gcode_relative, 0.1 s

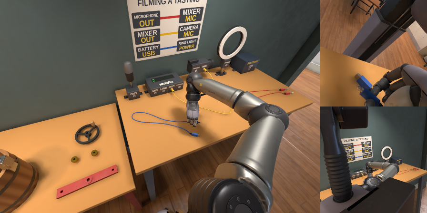R 315 -416 39, -10 -9 -99, -62 79 -1, 0, tips 14 30 89, 16 47 91, 5 37 54, -9 35 48. Base. Head -38 46. Camera 113 -53 549, 55 -43 -72, -62 -78 0

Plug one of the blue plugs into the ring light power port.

G91 G1 X6.9 Y4.5 Z5.1 A-0.7 B-1.3 C5.3 S0.0
